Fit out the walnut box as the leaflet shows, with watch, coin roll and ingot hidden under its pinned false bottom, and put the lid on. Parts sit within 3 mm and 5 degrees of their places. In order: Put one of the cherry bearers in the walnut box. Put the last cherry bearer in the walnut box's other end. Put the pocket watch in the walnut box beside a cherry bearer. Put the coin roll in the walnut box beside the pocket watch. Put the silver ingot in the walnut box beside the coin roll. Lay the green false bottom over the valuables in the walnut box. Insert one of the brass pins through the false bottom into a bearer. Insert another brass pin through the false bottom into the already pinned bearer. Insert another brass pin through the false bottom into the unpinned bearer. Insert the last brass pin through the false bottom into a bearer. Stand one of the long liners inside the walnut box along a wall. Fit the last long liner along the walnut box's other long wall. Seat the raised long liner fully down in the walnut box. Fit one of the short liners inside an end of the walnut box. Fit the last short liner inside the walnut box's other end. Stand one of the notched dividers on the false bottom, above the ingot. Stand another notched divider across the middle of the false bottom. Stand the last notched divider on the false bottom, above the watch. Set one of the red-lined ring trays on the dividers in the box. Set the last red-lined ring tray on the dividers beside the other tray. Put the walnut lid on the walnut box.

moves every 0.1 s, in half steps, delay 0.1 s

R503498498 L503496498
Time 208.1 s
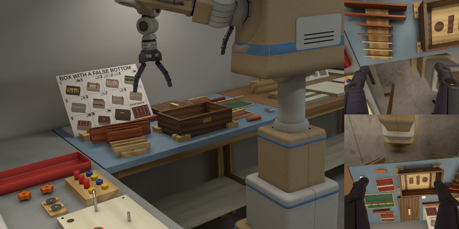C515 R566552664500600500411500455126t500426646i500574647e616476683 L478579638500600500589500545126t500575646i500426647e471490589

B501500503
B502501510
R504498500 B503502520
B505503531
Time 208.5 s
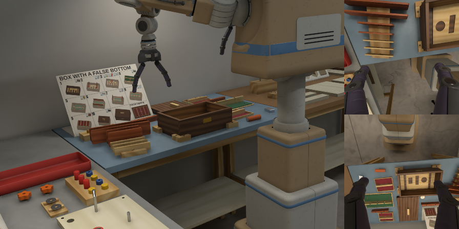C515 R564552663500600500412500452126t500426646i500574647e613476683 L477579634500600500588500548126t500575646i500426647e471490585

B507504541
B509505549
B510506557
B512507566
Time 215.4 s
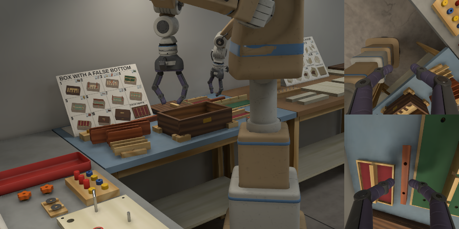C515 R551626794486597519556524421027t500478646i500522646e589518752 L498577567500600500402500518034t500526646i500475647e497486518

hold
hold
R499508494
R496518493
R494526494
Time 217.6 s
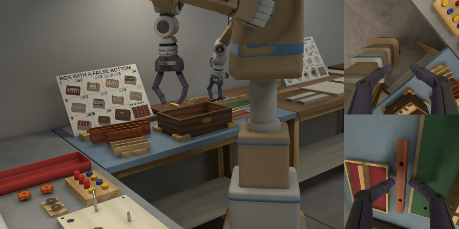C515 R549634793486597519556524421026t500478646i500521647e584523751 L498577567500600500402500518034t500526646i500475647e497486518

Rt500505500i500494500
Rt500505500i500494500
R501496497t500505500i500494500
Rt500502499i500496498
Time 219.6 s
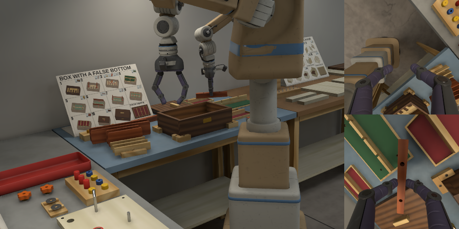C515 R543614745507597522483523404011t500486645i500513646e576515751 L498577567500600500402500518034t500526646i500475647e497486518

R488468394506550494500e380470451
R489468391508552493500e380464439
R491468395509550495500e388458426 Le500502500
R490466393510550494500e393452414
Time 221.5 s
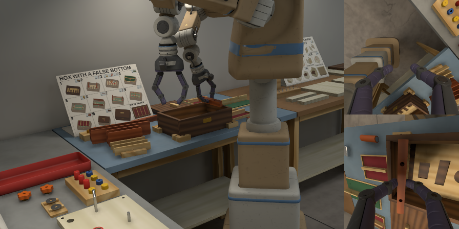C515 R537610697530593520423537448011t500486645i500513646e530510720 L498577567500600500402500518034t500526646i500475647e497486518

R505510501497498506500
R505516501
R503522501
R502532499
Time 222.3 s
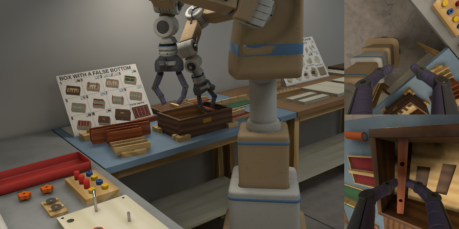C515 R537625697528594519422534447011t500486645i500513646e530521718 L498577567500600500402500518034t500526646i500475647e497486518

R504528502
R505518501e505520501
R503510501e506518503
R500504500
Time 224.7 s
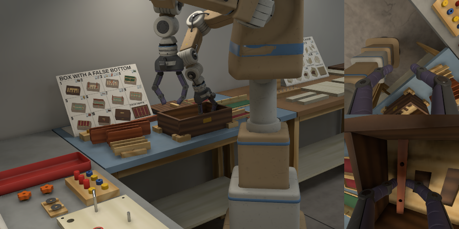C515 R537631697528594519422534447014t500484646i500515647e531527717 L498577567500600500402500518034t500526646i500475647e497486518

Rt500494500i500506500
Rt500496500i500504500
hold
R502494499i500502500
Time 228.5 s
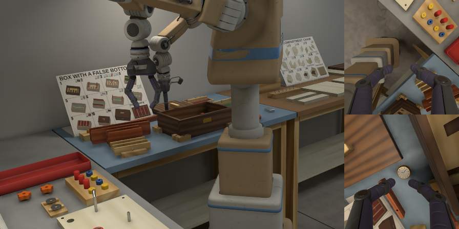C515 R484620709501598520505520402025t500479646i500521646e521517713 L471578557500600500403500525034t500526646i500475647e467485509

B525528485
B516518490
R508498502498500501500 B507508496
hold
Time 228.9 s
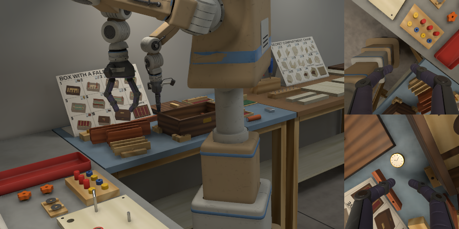C515 R478620705501598519502519402025t500479646i500521646e516516709 L461578554500600500404500529034t500526646i500475647e454485507

hold
hold
hold
hold
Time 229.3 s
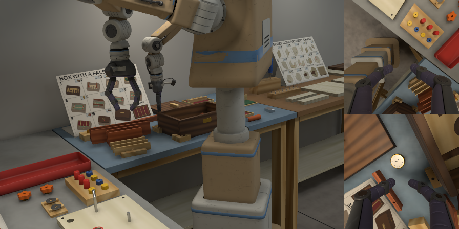C515 R478620705501598519502519402025t500479646i500521646e516517709 L461577554500600500404500528034t500526646i500475647e454485506

hold
hold
hold
R502496499
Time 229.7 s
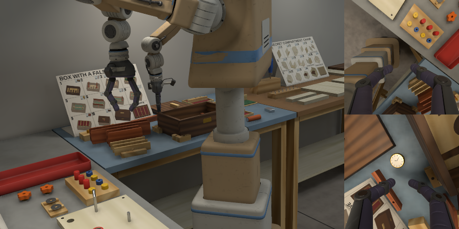C515 R479620705501598519502519402025t500479646i500521646e516517709 L461577554500600500404500529034t500526646i500475647e454485506

R500498500500498500500t500499500
R494500506500492500500
R483504514501482502500
R465508527502466503500
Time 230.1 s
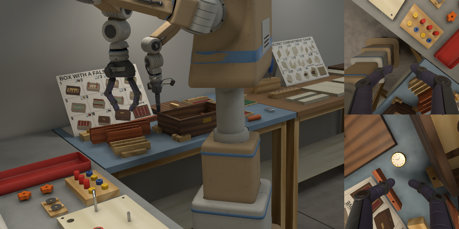C515 R476621707499598519509519402026t500478646i500521646e515517708 L461577554500600500404500529034t500526646i500475647e454485506

R450512538504452502500e493520488
R444514543505446504500e493530488
R444514543505446504500e490524483
R457508534505458504500e488518484
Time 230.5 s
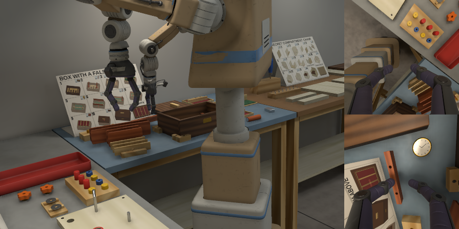C515 R464625716490598519544522413026t500478646i500521646e513521705 L461577554500600500404500529034t500526646i500475647e454485506

R476502518505474504500e495516491
R491500508
hold
hold
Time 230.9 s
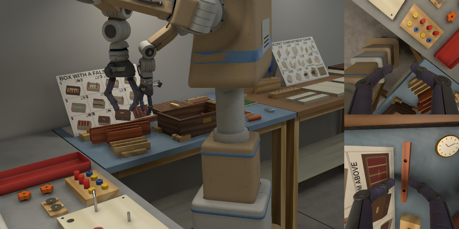C515 R460626719487597520554524419026t500478646i500521646e513523705 L461577554500600500404500529034t500526646i500475647e454485506

hold
R502508499
R502520499502498499500
R503526498
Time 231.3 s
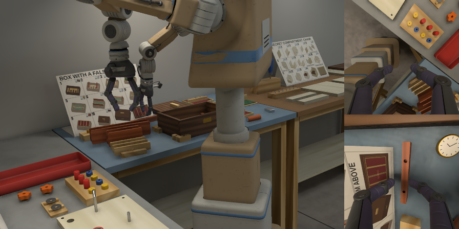C515 R460628719487597520554524419026t500478646i500521646e513525703 L461577554500600500404500529034t500526646i500475647e454485506

R502528496
R502526496
R502518499
R502508499
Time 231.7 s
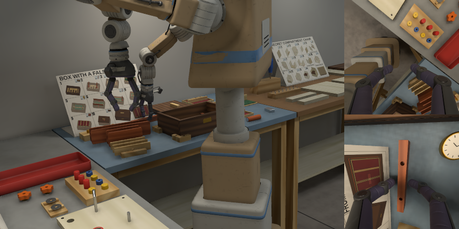C515 R460634719487597520554524420026t500478646i500521646e512529701 L461577554500600500404500529034t500526646i500475647e454485506

hold
hold
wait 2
Rt500504500i500496500
hold
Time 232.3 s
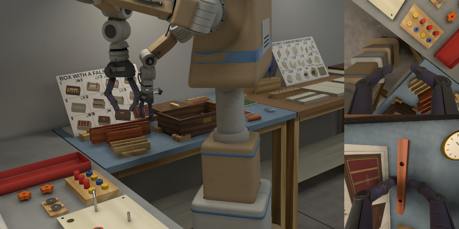C515 R460635719487597520554524420024t500479646i500520646e512530700 L461577554500600500404500529034t500526646i500475647e454485506

Rt500504500i500496500
Rt500504500i500496500
Rt500504500i500496500
Rt500504500i500496500
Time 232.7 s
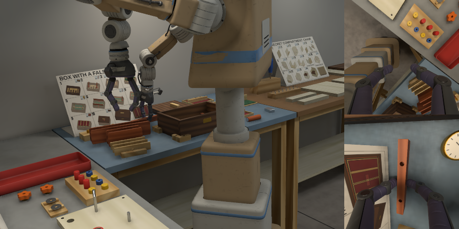C515 R460635719487597520554524420016t500484646i500516646e512530700 L461577554500600500404500529034t500526646i500475647e454485506

Rt500502499i500496498
Rt500507497i500488495
Rt500512494i500480491
Rt500514494i500479490
R503494498
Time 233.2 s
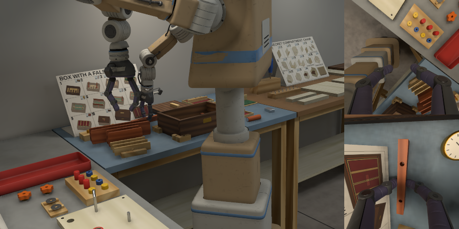C515 R460635719487597520554524420012t500486645i500514646e512530700 L461577554500600500404500529034t500526646i500475647e454485506

R503482498
R503464498i500479491
R507436496498498501500
R512412489498490501500
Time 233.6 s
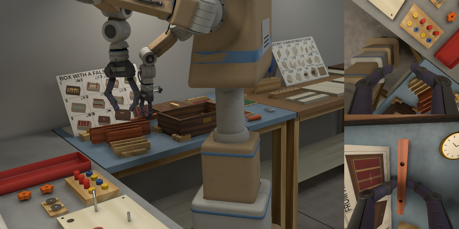C515 R460631719487597521554524420011t500487645i500514646e512528702 L461577554500600500404500529034t500526646i500475647e454485506

R529414470497472499500
R546428451496452498500
R558450437494438497500
R566472430494430497500
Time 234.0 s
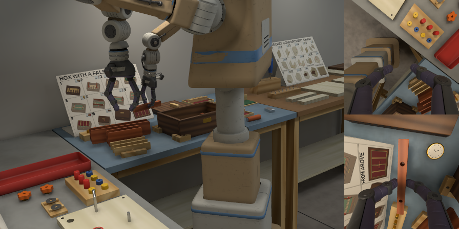C515 R466615713483597516569524432011t500487645i500514646e520514713 L461577554500600500404500529034t500526646i500475647e454485506

R566482430496428500500
R567482427497428502500e549494530
R566482426496428505500
R567484427498430508500
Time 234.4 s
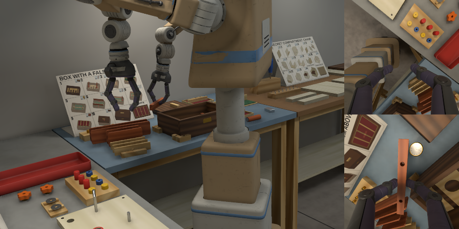C515 R481609695476597501596523482011t500487645i500514646e535509722 L461577554500600500404500529034t500526646i500475647e454485506

R567484427499428510500
R566484426498428513500
R563490429499434514500e547518517
R558500437501440513500e539528512
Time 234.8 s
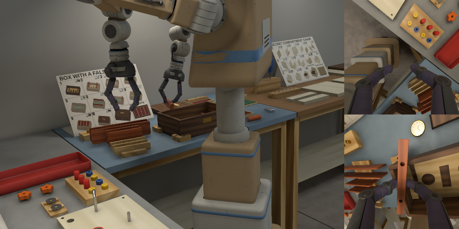C515 R493606681472595489591530527011t500487645i500514646e542510725 L461577554500600500404500529034t500526646i500475647e454485506

R535516461500462509500
R514526485499484503500
R502518496
hold
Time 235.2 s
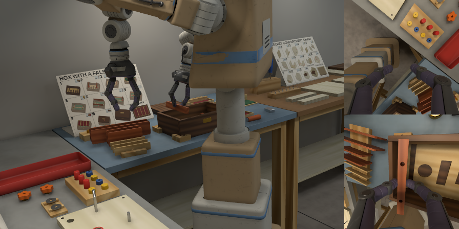C515 R501609672470593481577536553011t500487645i500514646e548516727 L461577554500600500404500529034t500526646i500475647e455486506

hold
R503498498
hold
R502502499
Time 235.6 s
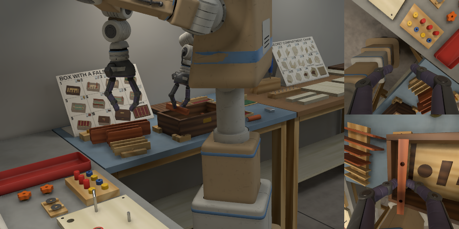C515 R501611672470593480577536552011t500487645i500514646e548516726 L461577554500600500404500529034t500526646i500475647e455486506

R500508500501500497500
R500514500502500496500
R502520499
R504534500
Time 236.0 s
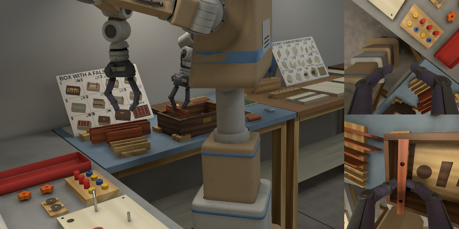C515 R500613673472594481578534553011t500487645i500514646e546517726 L461577554500600500404500529034t500526646i500475647e455486506

R503544498
R502548499
R502546499
R501536497
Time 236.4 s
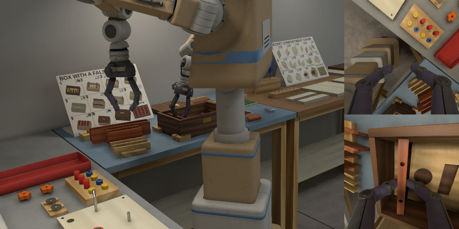C515 R501625673472594481578534553011t500487645i500514646e544525724 L461577554500600500404500529034t500526646i500475647e455486506

R500526496
R501516497
R500510500
R504506500
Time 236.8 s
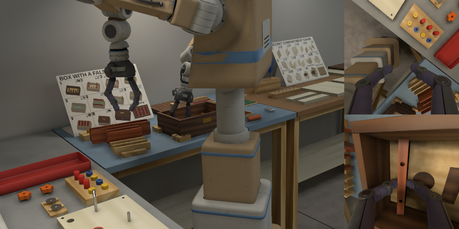C515 R500630672472594481578534553011t500487645i500514646e543528723 L461577554500600500404500529034t500526646i500475647e455486506

R504504500
R503504501
R502506499e505512497
hold
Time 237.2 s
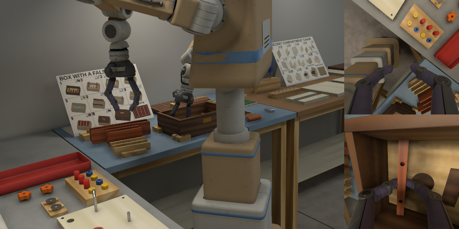C515 R501631672472594481578534553011t500487645i500514646e543528723 L461577554500600500404500529034t500526646i500475647e455486506

hold
hold
Rt500506498i500489496
Rt500501500i500500501
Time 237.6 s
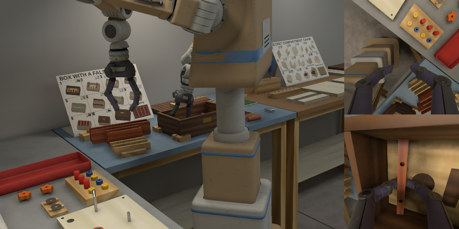C515 R501632672472594481578534553011t500486645i500514646e544530723 L461577554500600500404500529034t500526646i500475647e454485506

Rt500498500i500502500
Rt500496500i500504500
Ri500504499
hold
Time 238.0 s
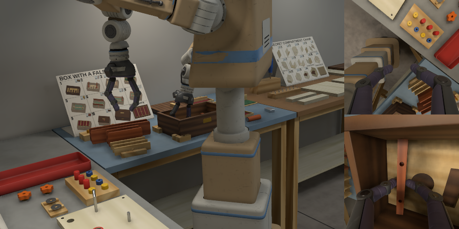C515 R501632672472594481578534553016t500483645i500516646e544530723 L461577554500600500404500529034t500526646i500475647e454485506

Ri500504500
Ri500503501
R502492499i500503501
R502484499i500503501
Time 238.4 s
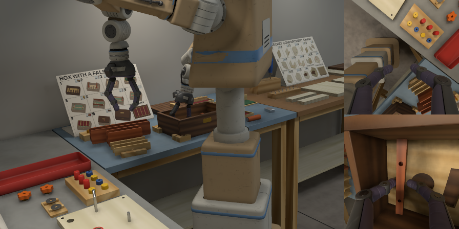C515 R501632672472594481578534553020t500482645i500518646e544530723 L461577554500600500404500529034t500526646i500475647e454485506

R501472497i500501500
R501460497
R498440504500502500500t500499500
R497422511501506497500t500498500
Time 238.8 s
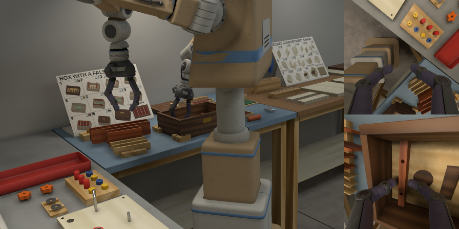C515 R500623673471594481578534552022t500481645i500520646e546525725 L461577554500600500404500529034t500526646i500475647e454485506

R490424531501514490500
R478446559501528481500
R469466580502538476500t500499501i500501501
R464480587506540474500e464466493
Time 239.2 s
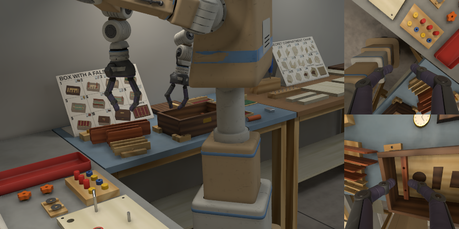C515 R497611682477596485588527540024t500480645i500520646e547517726 L461577554500600500404500529034t500526646i500475647e454485506

R465486592508544474500
R465488589509544476500
R467502583509540479500
R473528573509536483500
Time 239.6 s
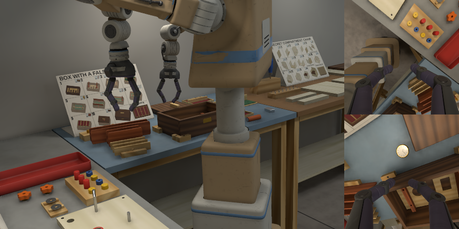C515 R490609702492600495599508511025t500479646i500521647e540512724 L461577554500600500404500529034t500526646i500475647e454485506

R482554554509526488500
R492572526506514494500
R498570508
R501552502503500501500
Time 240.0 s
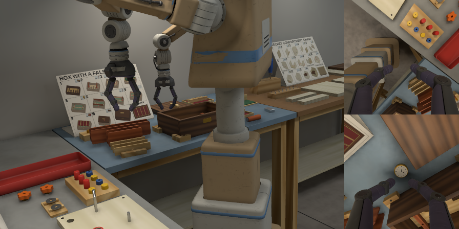C515 R486624712500600499600500494025t500479646i500521647e529520718 L461577554500600500404500529034t500526646i500475647e454485506

R502528499
R503510498
R503500498
hold
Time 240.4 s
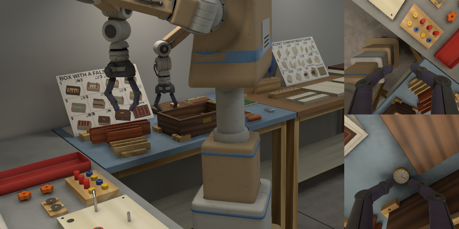C515 R486628713500600500600500495025t500479646i500521647e528522717 L461577554500600500404500529034t500526646i500475647e454485506

hold
hold
Rt500495500i500505500
Rt500486500i500514500
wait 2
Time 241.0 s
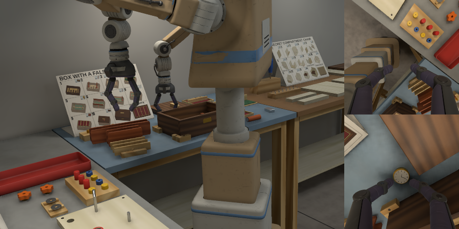C515 R486628713500600500600500495043t500470647i500529647e528522717 L461577554500600500404500529034t500526646i500475647e454485506

hold
hold
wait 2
R502498499500502500500
R502502499500510500500
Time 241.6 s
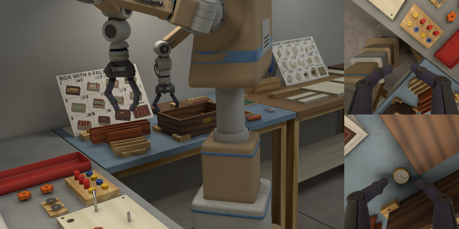C515 R486628713500600500600500494053t500465646i500535647e528522717 L461577554500600500404500529034t500526646i500475647e454485506

R501510497500520500500
R501520497500528500500
R501526497500532500500
R502528499500522500500
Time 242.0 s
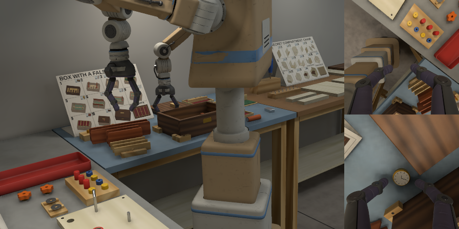C515 R486632713500600500598500478053t500465646i500535647e527526716 L461577554500600500404500529034t500526646i500475647e454485506

R502522499
R503510498
hold
hold
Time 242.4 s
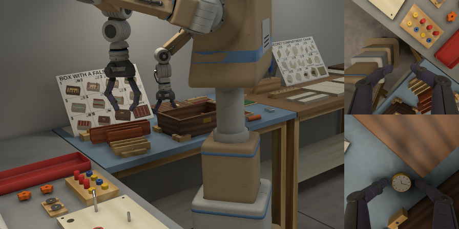C515 R487636712500600499596500472053t500465646i500535647e527529715 L461577554500600500404500529034t500526646i500475647e454485506

hold
hold
R499496498
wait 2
R501496497
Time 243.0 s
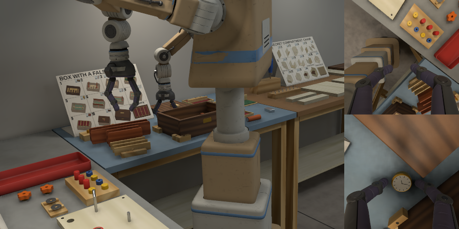C515 R486636712500600500596500472053t500465646i500535647e527529714 L461577554500600500404500529034t500526646i500475647e454485506

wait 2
Rt500506500i500494500
hold
Rt500506500i500494500
Rt500506499i500494499
